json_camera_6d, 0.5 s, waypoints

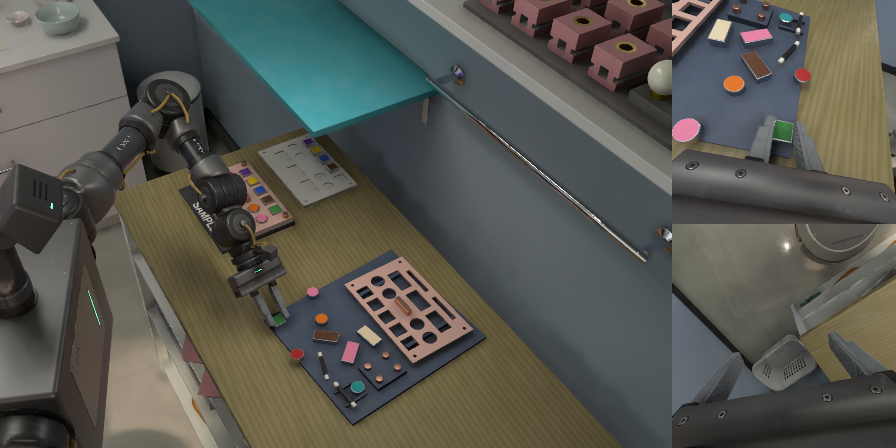R -56 501 967, 0 72 69, -14 -69 71, 110. L -124 196 1611, 44 90 6, -80 41 -44, 25. Base. Camera 1289, 0 -72 -69
{"right": {"position": [-0.056, 0.501, 0.967], "rotation": [-0.990, 0.097, -0.103, -0.141, -0.687, 0.712], "gripper": 0.110}, "left": {"position": [-0.124, 0.196, 1.611], "rotation": [0.417, -0.147, -0.897, -0.798, 0.413, -0.439], "gripper": 0.025}, "base": [0.000, 0.000, 0.000]}

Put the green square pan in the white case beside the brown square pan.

{"right": {"position": [-0.056, 0.501, 0.967], "rotation": [-0.990, 0.097, -0.103, -0.141, -0.687, 0.712], "gripper": 0.110}, "left": {"position": [-0.114, 0.154, 1.627], "rotation": [0.502, -0.200, -0.841, -0.687, 0.499, -0.528], "gripper": 0.019}, "base": [0.000, 0.000, 0.000]}
